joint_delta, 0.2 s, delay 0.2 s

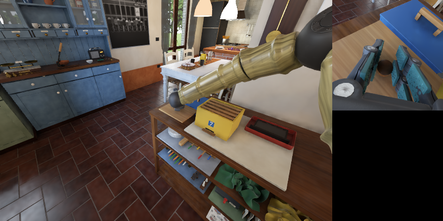R joints 129 -2 46 97 61 43 111, 850 205 100, 78 15 -61, 18 -98 0, 26. Torso joints 534. Base. Camera 134 31 542, 78 29 -55, 35 -94 0

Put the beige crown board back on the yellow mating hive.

R575532521497620484386485 B500500500
